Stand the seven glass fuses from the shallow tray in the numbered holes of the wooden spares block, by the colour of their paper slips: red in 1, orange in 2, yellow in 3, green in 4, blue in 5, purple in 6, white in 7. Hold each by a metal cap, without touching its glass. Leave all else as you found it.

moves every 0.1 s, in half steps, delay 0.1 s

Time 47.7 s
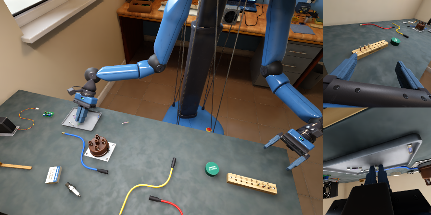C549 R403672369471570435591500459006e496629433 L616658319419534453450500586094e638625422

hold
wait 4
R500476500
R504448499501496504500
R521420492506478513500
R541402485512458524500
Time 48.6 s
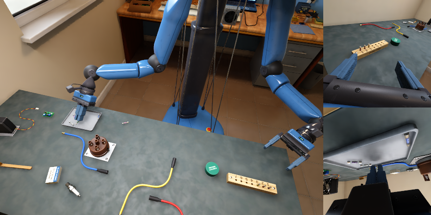C549 R403667369470570435592502460006e496629434 L616658319419534453450500586094e638625422

R564406476516446533500
R586424469517440534500
R601442465515438536500
R607456464512438538500
R611466463511438539500
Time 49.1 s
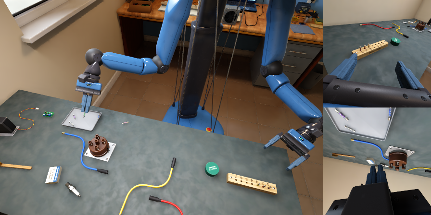C549 R422644363482572433594532509006e501630433 L616658319419534453450500586094e638625422

R614472463511438539500
R617480464509436540500
R618486463508436539500
R618490463505438538500
R618494463502438538500
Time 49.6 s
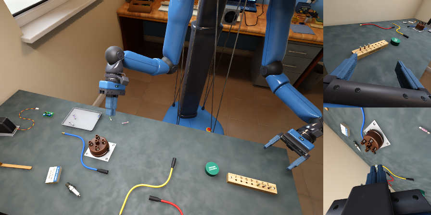C549 R453637352493574433555559559006e512632436 L616658319419534453450500586094e638625422

R619498464502438538500
R619500464501438539500
R618502463498438538500
R618506463497438537500
R619508460495438538500
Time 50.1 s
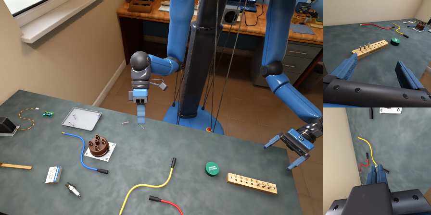C549 R485637342504575434491566574006e519633441 L616658319419534453450500586094e638625422

R619510460495438538500
R619512460492440537500
R619514460491440536500
R618518458491440536500
R618518455488440535500
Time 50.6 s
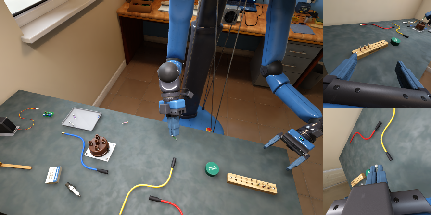C549 R517640331514574435432555548006e519633440 L616658319419534453450500586094e638625422

R618520455487440534500
R617522454486442535500
R617526454484444533500
R617528454485446530500
R616530452484446529500
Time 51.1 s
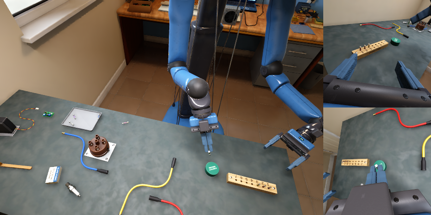C549 R549645319525573437404529496006e522632429 L616658319419534453449500586094e638625422

R615532451484448529500
R612538450484454526500
R604540453485462520500
R585542461491478511500
R564540472
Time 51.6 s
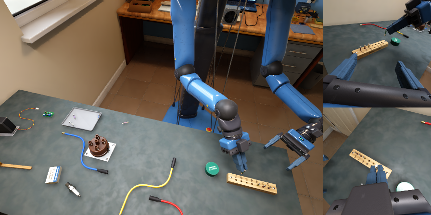C549 R579655305534572439412502453006e530628414 L616658319419534453449500586094e638625422

R539532482
R519524492
R507512495
hold
hold
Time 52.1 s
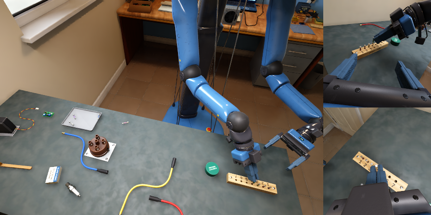C549 R589663300535572439413500450006e535625408 L616658319419534453450500586094e638625422

hold
R498504501
R498508501501500502500
R500510500
R500508500
R500506500
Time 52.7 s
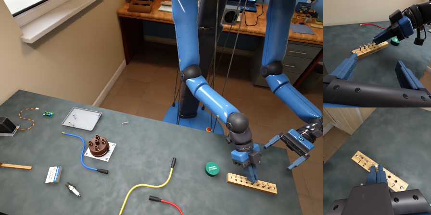C549 R589664300534572440413500450006e535625408 L616658319419534453450500586094e638625422

R501506502
R501504502
hold
hold
R500504500
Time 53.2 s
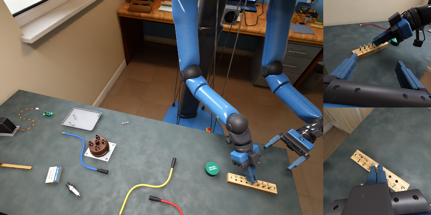C549 R589666300534572440413500450006e535625408 L616658319419534453450500586094e638625422

R500508500
R500508500
R498506501500500500510
hold
hold
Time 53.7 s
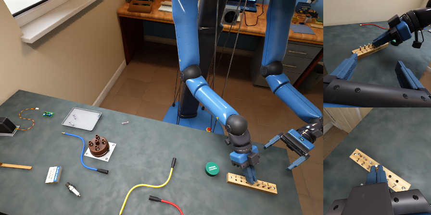C549 R589668300534572440413500450006e535625408 L616658319419534453450500586094e638625422

R500500500
hold
hold
hold
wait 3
R490480507500502500500
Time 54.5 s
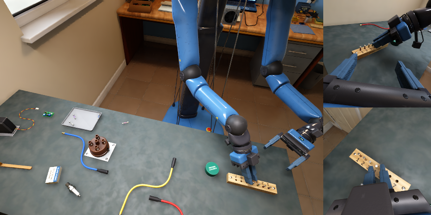C549 R589668300534572440413500450016e535625408 L616658319419534453450500586094e638625422

R476464517503508498500
R442460532512528486500
R411464544521548475500
R393472549525556470500
R387478548524558468500
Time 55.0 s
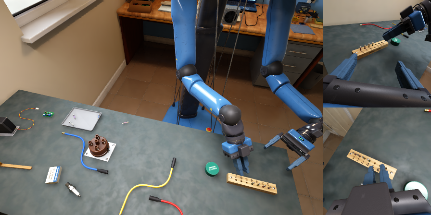C549 R577660307529574440406512469016e530628415 L616658319419534453450500586094e638625422

R384484548522558469500
R384488548521558468500
R384490548520558469500
R384492548517556468500
R383494549517556468500
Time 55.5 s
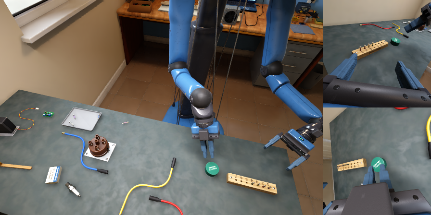C549 R545655320520579442413542526016e521632430 L616658319419534453450500586094e638625422

R383494549516558467500
R384494551514558468500
R385496552513556466500
R386498554513556466500
R387500556511556467500
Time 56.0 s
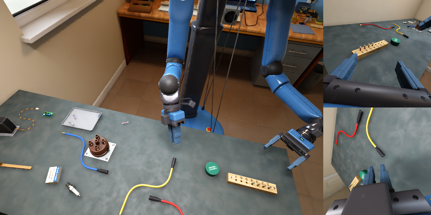C549 R513653335516581444456557569016e519633441 L616658319419534453450500586094e638625422

R387500556508556467500
R386502557507556465500
R387504558507556465500
R388504560506556467500
R389506562505556465500
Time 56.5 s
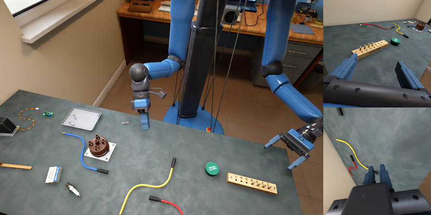C549 R483653350513581443516555582016e521633444 L616658319419534453450500586094e638625422

R390508563503556463500
R390508563502556464500
R392510565502558464500
R392514565501558463500
R394518565498556462500
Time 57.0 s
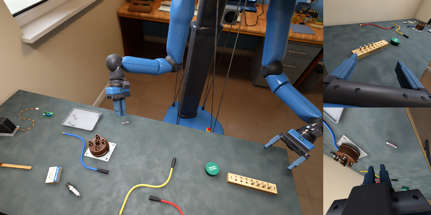C549 R453655368509579439572538559016e515633439 L616658319419534453450500586094e638625422

R398522563496556463500
R404524558495554465500
R422528548495548469500
R441528535496540473500
R465526520497526482500
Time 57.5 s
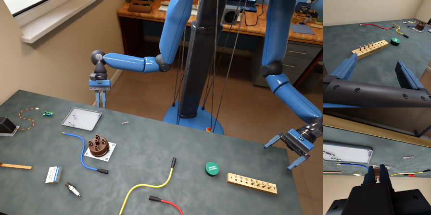C549 R427661384503573432599509514016e503631439 L616658319419534453450500586094e638625422

R484520509499514491500
R492510503
hold
R500500500
hold
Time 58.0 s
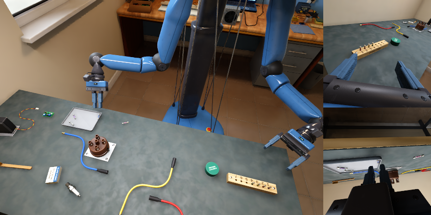C549 R422666387501572431600499501016e500631439 L616658319419534453450500586094e638625422

hold
hold
R497502492498506501500
R494506485498512501500
R493512483497516500500
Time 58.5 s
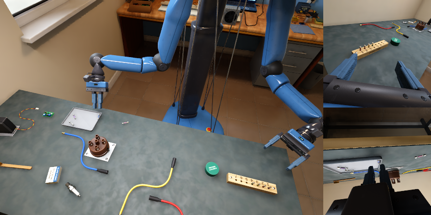C549 R422666386498572431600500497016e501631439 L616658319419534453450500586094e638625422

R493516483497516500500
R496518488498512501500
R498516494
R498512497
R499508498
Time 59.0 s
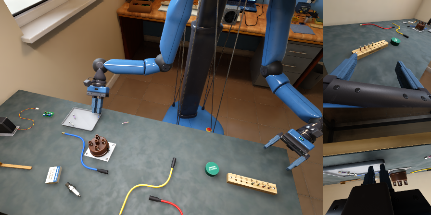C549 R421671382491571430599500488016e504631439 L616658319419534453450500586094e638625422

hold
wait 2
R499500498
R497500495
R494500495
R489500495
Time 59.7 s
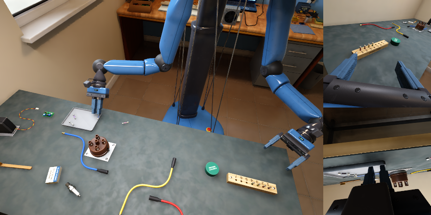C549 R420671382491571430599500488016e504631438 L616658319419534453450500586094e638625422

R488500494
R491500494
R495500496
hold
hold
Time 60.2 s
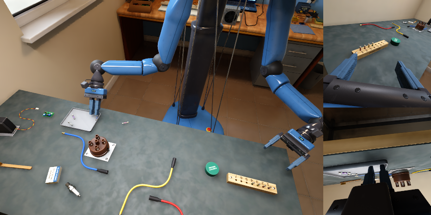C549 R418671380491571430599500488016e501631438 L616658319419534453450500586094e638625422

R500498500500502500500
R501496502500508500500
R503498505500520500500
R507500507498530501500
R506502505498530501500
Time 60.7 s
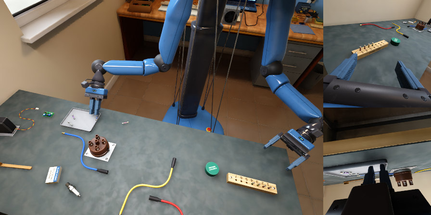C549 R418671381486571431598500480016e504631438 L616658319419534453450500586094e638625422

R502504503500522500500
hold
hold
R498502501500502500500
hold
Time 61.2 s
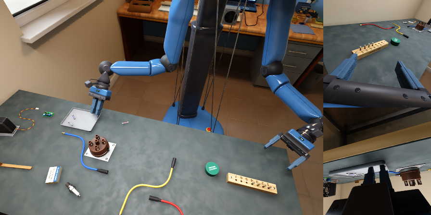C549 R419671381475571434594500465015e511632439 L616658319419534453450500586094e638625422

R501502502
R500502500500498500500
R500500500500492500500
R499498498500484497500
R499498498500480497500
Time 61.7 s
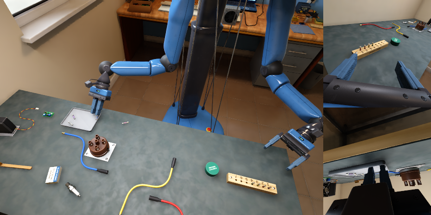C549 R419671381476571433594501466016e511632439 L616658319419534453450500586094e638625422

R500498500500482500500
R503500500500488500500
R501502502
hold
hold
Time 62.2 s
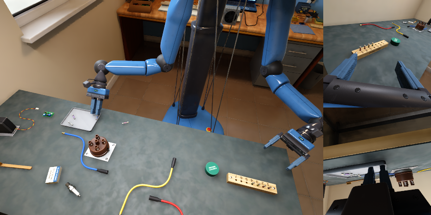C549 R419672381485571431598500479016e506632439 L616658319419534453450500586094e638625422

hold
R498498497
R495498496
R491498494500506500500
R488498494500514500500
R485498493500516500500
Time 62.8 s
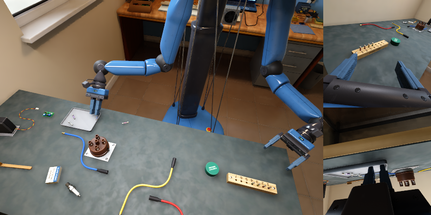C549 R418671380484571431597500477016e505632438 L616658319419534453450500586094e638625422

R485498493498512501500
R492496496498502501500
R500494500500490500500
R511490505501478502500
R519488506500470500500
